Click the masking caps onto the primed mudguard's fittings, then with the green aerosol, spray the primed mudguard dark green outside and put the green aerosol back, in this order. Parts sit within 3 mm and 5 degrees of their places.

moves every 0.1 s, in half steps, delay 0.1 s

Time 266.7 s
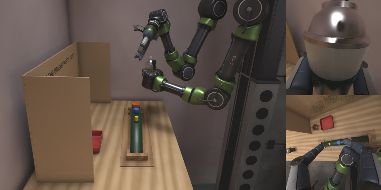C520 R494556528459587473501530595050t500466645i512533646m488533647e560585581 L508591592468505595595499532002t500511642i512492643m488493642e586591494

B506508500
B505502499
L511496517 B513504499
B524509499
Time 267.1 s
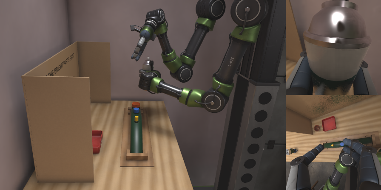C520 R494554529458586472501532595050t500466645i512533646m488533647e557585578 L508590593469506595595501531002t500511642i512492643m488493642e582591491

B533514498
B541519498
B548522498
R500500500 B552523497
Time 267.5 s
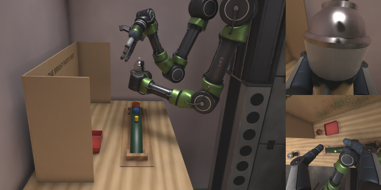C520 R475555519458587473501531595050t500466645i512533646m488533647e541585569 L489590582469506595595500531002t500511642i512492643m488493642e566591483

B554523497
B554523497
B554523497
B553523497
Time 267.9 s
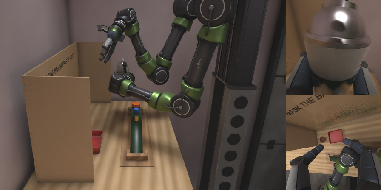C520 R452555510458587473502531595050t500466645i512533646m488533647e518585559 L467590573470506595595500530002t500511642i512492643m488493642e543591472

B550522497
B545520498
B539517498
B531513498
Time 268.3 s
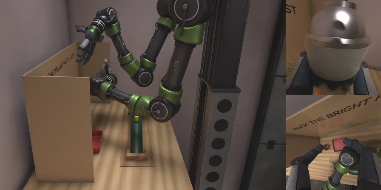C520 R432555500458587473503531595050t500466645i512533646m488533647e499585549 L448590563471506595596499529002t500511642i512492643m488493642e523591462

B522509498
B513506499
hold
hold
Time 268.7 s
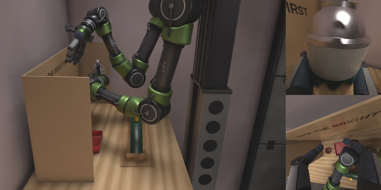C520 R426555498458587473503531595050t500466645i512533646m488533647e493585546 L442590561471506596596500529002t500511642i512492643m488493642e517591459

hold
hold
hold
hold
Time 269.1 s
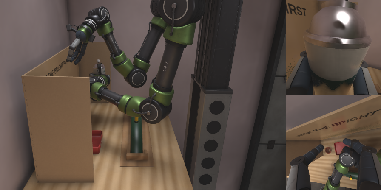C520 R427555498458587473503531595050t500466645i512533646m488533647e493585547 L443590561471506596596500529002t500511642i512492643m488493642e516591460

hold
hold
hold
R504498500 L506506501
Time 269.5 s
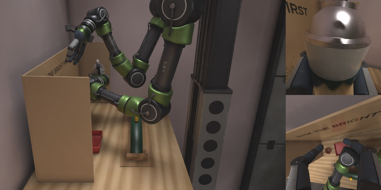C520 R426555498458587473503531595050t500466645i512533646m488533647e493585546 L442590561471506596596500529002t500511642i512492643m488493642e516591459

L508520505
L514546508
L519570512
L524592516
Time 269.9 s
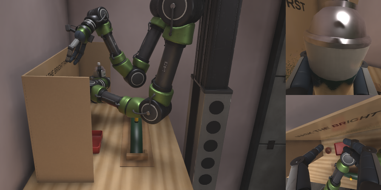C520 R426555498458587473503531595050t500466645i512533646m488533647e493585546 L444597562471506596596500529002t500511642i512492643m488493642e517591459

L525602517
L520596516
L513582513
L507564512
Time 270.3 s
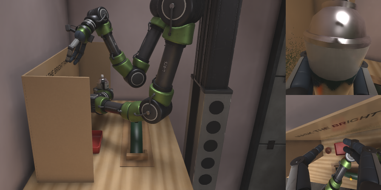C520 R426555498458587473503531595050t500466645i512533646m488533647e493585546 L447614565471506596596500529002t500511642i512492643m488493642e517591461

L504552510
L500544507
L500540507
L500536504
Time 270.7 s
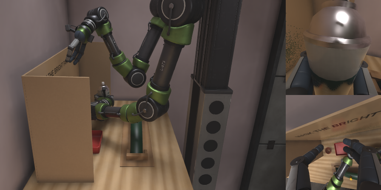C520 R426555498458587473503531595050t500466645i512533646m488533647e493585546 L447624567471506596596500529002t500511642i512492643m488493642e513590463

L502530503
L504522502
L504516502
hold
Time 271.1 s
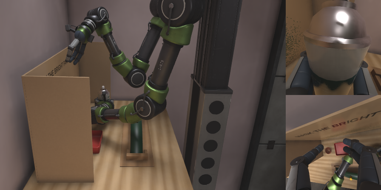C520 R426555498458587473503531595050t500466645i512533646m488533647e493585546 L447628568471506596596500529002t500511642i512492643m488493642e511589465

L503506501497500499500
hold
hold
L500498500
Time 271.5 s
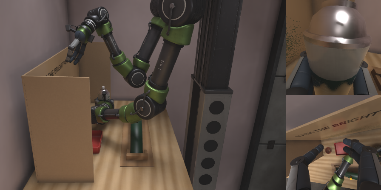C520 R426555498458587473503531595050t500466645i512533646m488533647e493585547 L447628568471507595596500529002t500511642i512492643m488493642e511589465

hold
hold
hold
L503498501498500501500
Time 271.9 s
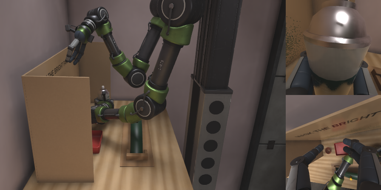C520 R426555498458587473503531595050t500466645i512533646m488533647e493585546 L447628568471507595596500529002t500511642i512492643m488493642e512590464

hold
hold
L502498499
hold
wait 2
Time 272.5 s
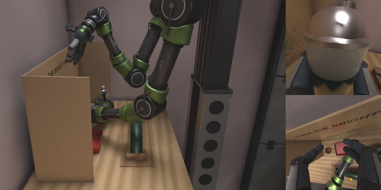C520 R426555498458587473503531595050t500466645i512533646m488533647e493585546 L447628568471507595596500529002t500511642i512492643m488493642e512590464

L503498501
hold
Lt500491496i500504499m500503499
Lt500499500i500501500m500501500
Lt500501500i500499500m500499500
Lt500502500i500497500m500498500
Lt500502499i500496500m500496500
Lt500507500i500491501m500490501
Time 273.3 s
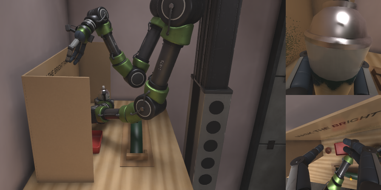C520 R426555498458587473503531595050t500466645i512533646m488533647e493585546 L447628568471507595596500529008t500515643i512489643m488491642e512590464

Lt500519502i500478503m500478504
Lt500532502i500468503m500470504
Lt500541499i500464501m500468502
Lt500524500i500476500m500476501
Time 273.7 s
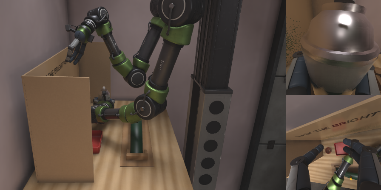C520 R426555498458587473503531595050t500466645i512533646m488533647e493585546 L447628568471508595596500529058t500540645i512464646m488466646e512590464

Lt500508500i500489500m500486500
Lt500498501
Lt500497501
hold
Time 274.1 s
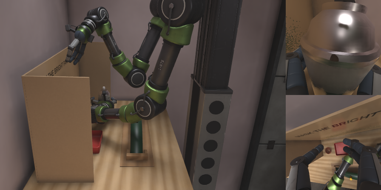C520 R426555498458587473503531595050t500466645i512533646m488533647e493585546 L447628568471508595596500529091t500555645i512447646m488448647e512590464

L502500496
L507504489503500501500
L510504475
L517502459
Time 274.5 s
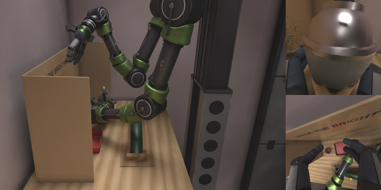C520 R426555498458587473503531595050t500466645i512533646m488533647e493585546 L448629566471507595596500529090t500554645i512447646m488448647e513590463

L520498442
L526496429
L528490421
L529480415
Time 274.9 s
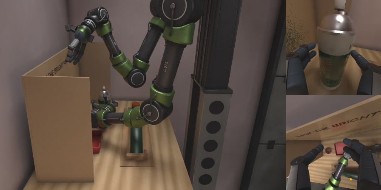C520 R426555498458587473503531595050t500466645i512533646m488533647e493585546 L451628555471507595596500529090t500554645i512447646m488448647e520592457

L529464415
L528450416
L527442424
L523446436
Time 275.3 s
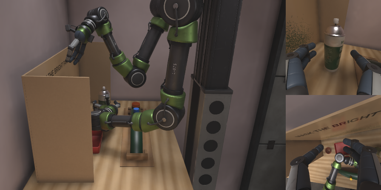C520 R426555498458587473503531595050t500466645i512533646m488533647e493585546 L456621540471507595596500529090t500554645i512447646m488448647e532593450

L518456451
L514468465
L508480479
hold
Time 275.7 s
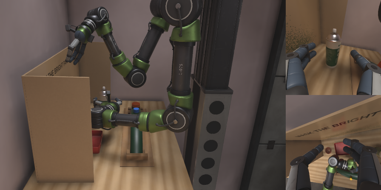C520 R426555498458587473503531595050t500466645i512533646m488533647e493585546 L458614532471507595596500529090t500554645i512447646m488448647e538593448

hold
hold
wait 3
L502498503
hold
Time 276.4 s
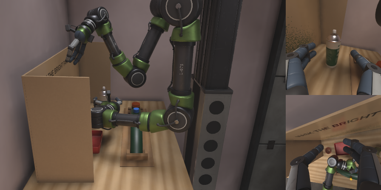C520 R426555498458587473503531595050t500466645i512533646m488533647e493585546 L458614532471506595596500529090t500554645i512447646m488448647e538593448

hold
hold
hold
hold
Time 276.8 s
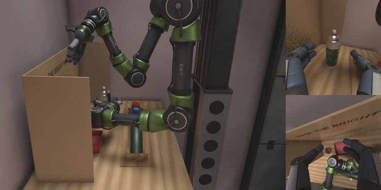C520 R426555498458587473503531595050t500466645i512533646m488533647e493585546 L458614532471506596596500529090t500554645i512447646m488448647e538593448

hold
hold
hold
hold
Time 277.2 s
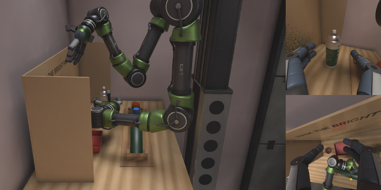C520 R426555498458587473503531595050t500466645i512533646m488533647e493585546 L458614532471506595596500529090t500554645i512447646m488448647e538593448

done
